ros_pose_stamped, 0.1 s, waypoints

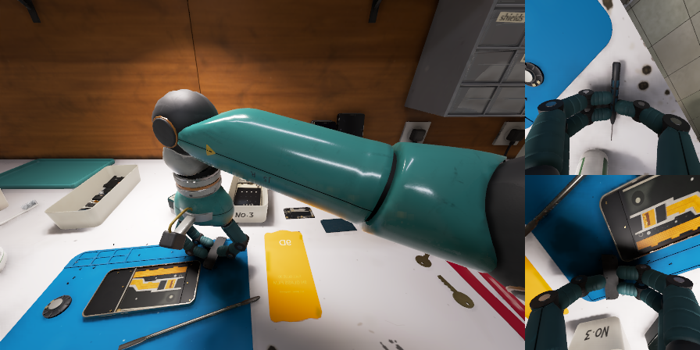R 439 84 759, 7 1 -100, 23 97 3, 12, tips 0 -17 130, 12 13 131, -12 12 131. L 298 374 756, 2 -1 -100, -76 65 -2, 2, tips 0 12 129, 12 -8 130, -12 -8 131. Base. Head -1 29. Camera 199 -1 1048, 88 -1 -48, -1 -100 0
right_pose: {position: {x: 0.4390, y: 0.0842, z: 0.7590}, orientation: {x: 0.115, y: 0.993, z: 0.009, w: 0.033}}
right_gripper: {position: 0.0122}
right_thumb: {thumb_x: 0.0000, thumb_y: -0.0167, thumb_z: 0.1301}
right_index: {index_x: 0.0115, index_y: 0.0126, index_z: 0.1308}
right_middle: {middle_x: -0.0115, middle_y: 0.0125, middle_z: 0.1314}
left_pose: {position: {x: 0.2977, y: 0.3742, z: 0.7562}, orientation: {x: -0.421, y: 0.907, z: -0.007, w: 0.005}}
left_gripper: {position: 0.0024}
left_thumb: {thumb_x: 0.0000, thumb_y: 0.0116, thumb_z: 0.1294}
left_index: {index_x: 0.0115, index_y: -0.0079, index_z: 0.1304}
left_middle: {middle_x: -0.0115, middle_y: -0.0079, middle_z: 0.1307}
base: {forward: 0.0000, left: 0.0000, turn_left: 0.000}
head: {pan: -0.010, tilt: 0.498}

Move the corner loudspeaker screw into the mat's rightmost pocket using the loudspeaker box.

right_pose: {position: {x: 0.4371, y: 0.0784, z: 0.7573}, orientation: {x: 0.115, y: 0.993, z: 0.007, w: 0.032}}
right_gripper: {position: 0.0000}
right_thumb: {thumb_x: 0.0000, thumb_y: -0.0128, thumb_z: 0.1276}
right_index: {index_x: 0.0115, index_y: 0.0099, index_z: 0.1296}
right_middle: {middle_x: -0.0115, middle_y: 0.0095, middle_z: 0.1299}
left_pose: {position: {x: 0.2975, y: 0.3742, z: 0.7571}, orientation: {x: -0.421, y: 0.907, z: -0.007, w: 0.005}}
left_gripper: {position: 0.0001}
left_thumb: {thumb_x: 0.0000, thumb_y: 0.0071, thumb_z: 0.1270}
left_index: {index_x: 0.0115, index_y: -0.0030, index_z: 0.1274}
left_middle: {middle_x: -0.0115, middle_y: -0.0042, middle_z: 0.1288}
base: {forward: 0.0001, left: -0.0001, turn_left: 0.000}
head: {pan: -0.010, tilt: 0.487}
